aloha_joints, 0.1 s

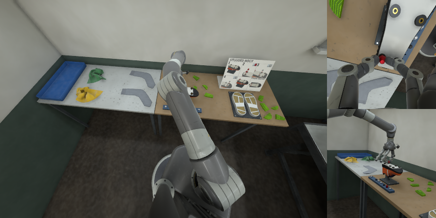R joints -56 69 -47 61 25 79 135, 648 403 177, 0 0 -100, -82 -57 0, 12, tips 0 -17 176, 30 126 156, 0 19 176, -30 126 155. Torso joints 883. Camera 0 188 935, 44 23 -87, 45 -89 0
[-0.985, 1.202, -0.817, 1.073, 0.440, 1.380, 2.362, 0.08, 0.000, -0.017, 0.176, 0.030, 0.126, 0.156, 0.000, 0.019, 0.176, -0.030, 0.126, 0.155, 0.883]

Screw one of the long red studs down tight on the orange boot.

[-0.991, 1.201, -0.823, 1.082, 0.444, 1.381, 2.386, 0.00, 0.000, -0.006, 0.172, 0.030, 0.126, 0.156, 0.000, 0.008, 0.173, -0.030, 0.126, 0.155, 0.883]
